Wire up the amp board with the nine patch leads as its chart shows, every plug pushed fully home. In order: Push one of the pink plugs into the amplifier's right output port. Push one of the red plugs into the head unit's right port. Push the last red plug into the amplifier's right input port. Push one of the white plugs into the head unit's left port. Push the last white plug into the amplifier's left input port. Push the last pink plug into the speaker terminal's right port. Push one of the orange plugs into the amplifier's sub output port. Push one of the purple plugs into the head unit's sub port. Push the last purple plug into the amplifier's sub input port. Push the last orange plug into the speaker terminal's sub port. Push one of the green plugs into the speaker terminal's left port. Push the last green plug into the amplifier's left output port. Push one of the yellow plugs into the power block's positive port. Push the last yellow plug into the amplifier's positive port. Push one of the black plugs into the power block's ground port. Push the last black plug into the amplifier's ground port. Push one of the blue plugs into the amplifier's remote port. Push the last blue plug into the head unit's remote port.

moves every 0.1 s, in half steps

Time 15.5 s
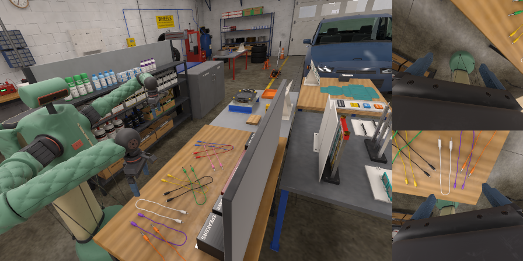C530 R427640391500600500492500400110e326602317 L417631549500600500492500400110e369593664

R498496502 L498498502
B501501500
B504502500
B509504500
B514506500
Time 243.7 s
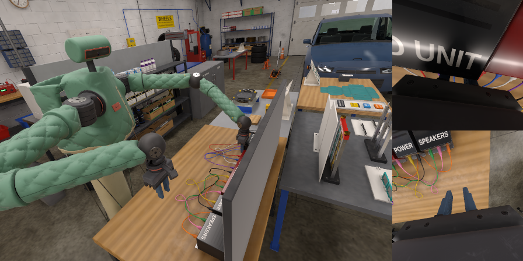C530 R453638374500600500451500413026e334579330 L559698510499600500451500413025e487591602

L495492505
L495478505
L493462507
L484432510
Re519504497 L474408514e499448522
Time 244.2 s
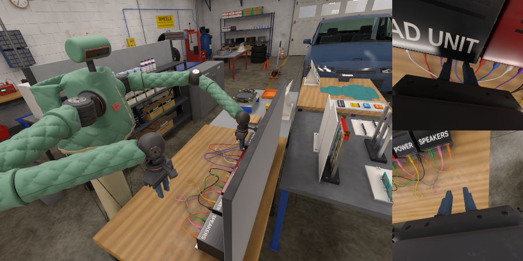C530 R453637374500600500451500413026e334579330 L557688512500600500451500413025e487586606

L456394525
L438396537
L422402547
L413408549
L416418548e476448561
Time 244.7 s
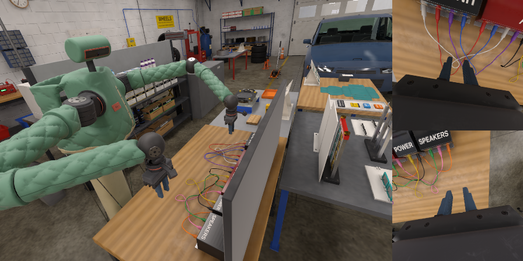C530 R453637374500600500451500413026e333579330 L539663522500600500451500413025e482568626

L426428543
L445446530
L462466520
L480482511
hold
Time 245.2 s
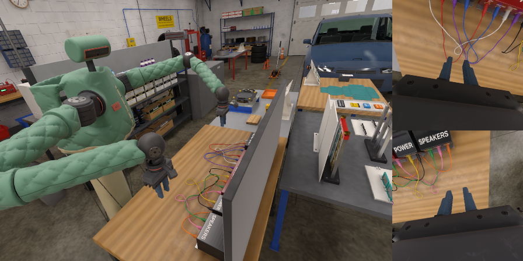C530 R453637374500600500451500413026e334579330 L529653528500600500451500413025e477559637

hold
hold
hold
hold
hold
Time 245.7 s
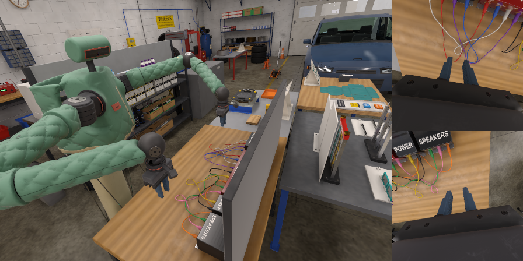C530 R453637374500600500451500413026e334579330 L529653528500600500451500413025e476559637

L498496502
hold
hold
hold
hold
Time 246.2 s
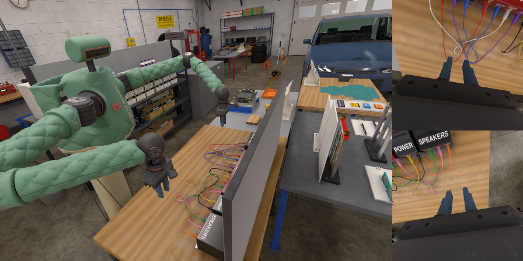C530 R453637374500600500451500413026e334579330 L529653528500600500451500413025e476559637

hold
hold
hold
hold
hold
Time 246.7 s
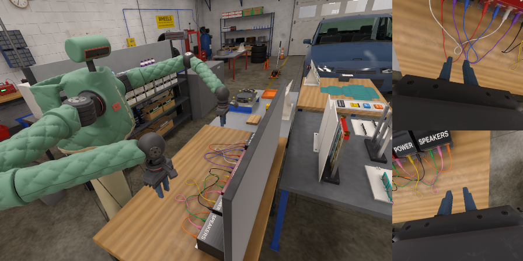C530 R453637374500600500451500413026e334579330 L529653528500600500451500413025e476559637

done
